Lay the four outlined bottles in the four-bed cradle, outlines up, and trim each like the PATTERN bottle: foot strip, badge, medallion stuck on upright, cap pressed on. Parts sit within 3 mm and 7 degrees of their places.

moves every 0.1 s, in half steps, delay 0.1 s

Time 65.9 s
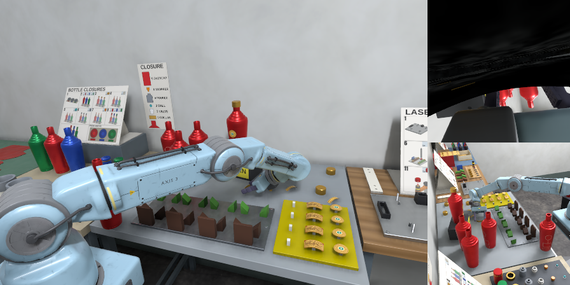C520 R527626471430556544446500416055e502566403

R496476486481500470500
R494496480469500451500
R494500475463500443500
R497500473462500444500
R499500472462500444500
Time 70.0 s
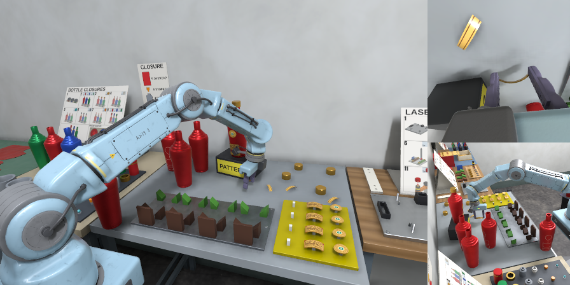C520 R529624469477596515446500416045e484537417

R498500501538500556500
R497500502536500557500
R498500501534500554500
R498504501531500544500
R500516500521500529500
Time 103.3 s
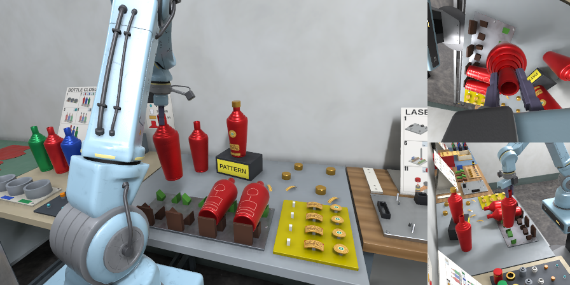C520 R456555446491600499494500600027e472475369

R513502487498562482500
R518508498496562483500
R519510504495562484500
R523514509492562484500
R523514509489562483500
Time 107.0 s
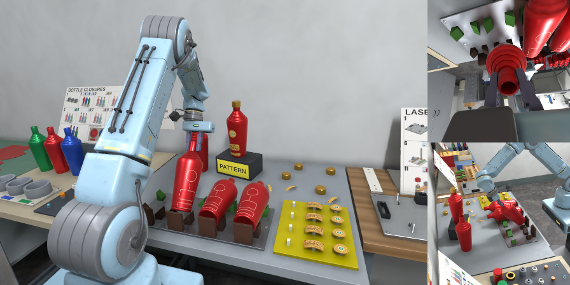C520 R476582452483588455594500465027e478498403

R514556529507500496500
R513564527511498495500
R511562521514498496500
R512558519
R510558520510500494500
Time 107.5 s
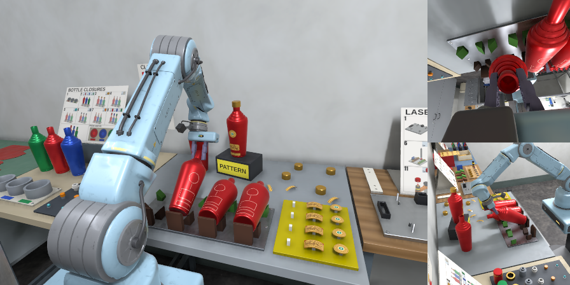C520 R479596460484590458594501465026e480508411

R508556516510498494500
R506556513510498496500
R508558512510498496500
R506556510510498496500
R503554508510498496500
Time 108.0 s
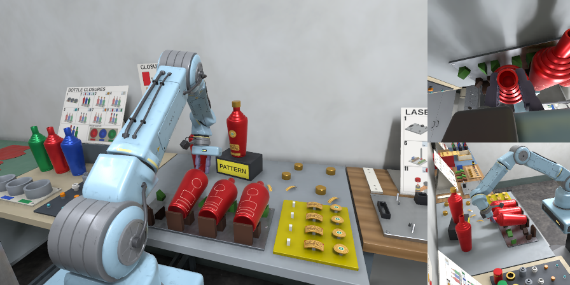C520 R480611463486592463594500465026e481516416

R503550501
R501540494507498496500
R500526496
hold
R502504499
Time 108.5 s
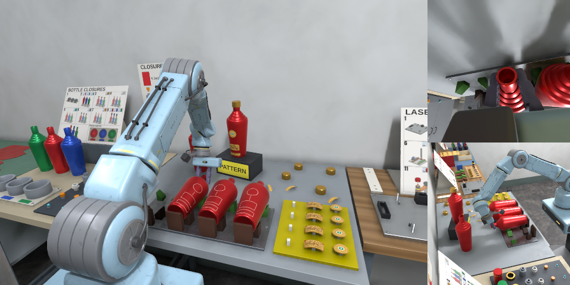C520 R480619463488593466594500466027e482519418

hold
hold
R506506498497500481500
R508508497492500462500
R510508496487498446500
R512508497483498440500
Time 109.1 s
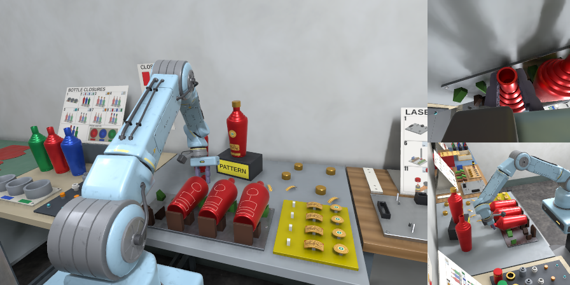C520 R481620463504592461592481466027e475519420

R514508496480498435500
R514506496479498437500
R512504497481500448500
R511502498485500462500
R508502497492498479500
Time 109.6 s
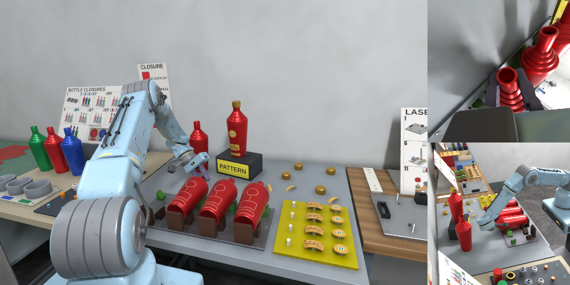C520 R483621462548569445569432475027e451532428

hold
R503500498
hold
R503502498502498499512
hold
R503502498
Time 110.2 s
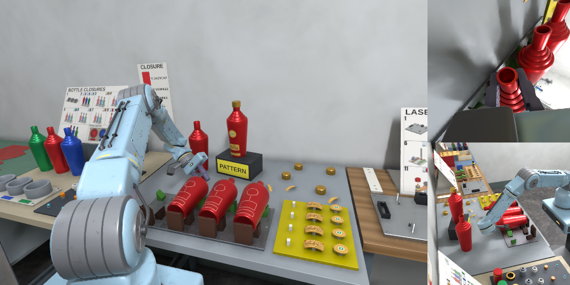C520 R484621462552565445565428476035e448534429

hold
R500500500
R497500502
R490498506
R479486518
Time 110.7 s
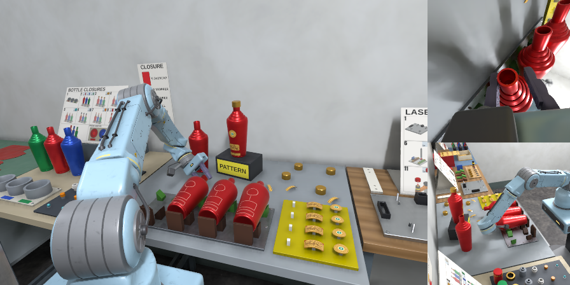C520 R483621462552565445565428476039e447535429

R467472526504496502503
R447468529517480508500
R431464530530466514500
R448456540535460518500
R478446554536456522500
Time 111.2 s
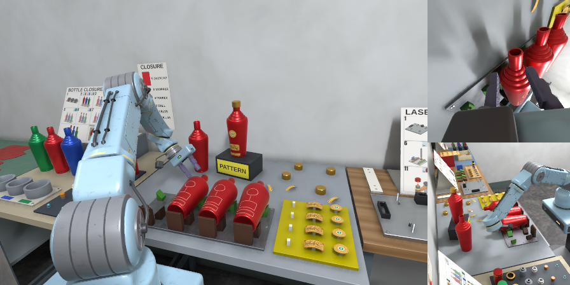C520 R469612471555578470576439479042e441521422

R504432566536454527500
R513416577538450533500e570418450
R518410584537448536500e591430454
R520408584535446540500e604450458
R517410582531448542500e613472466
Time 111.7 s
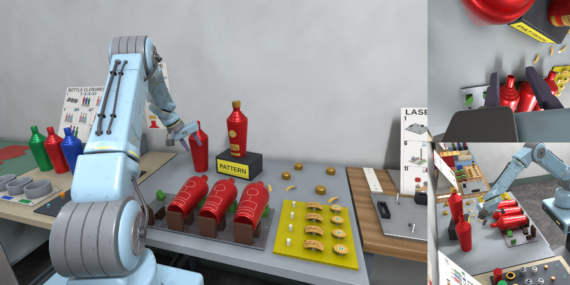C520 R471592490533593516594466501042e455504412

R517410579529450541500
R517416572523454540500
R515428561519458538500
R512462542513470527500
R510496522506484517500
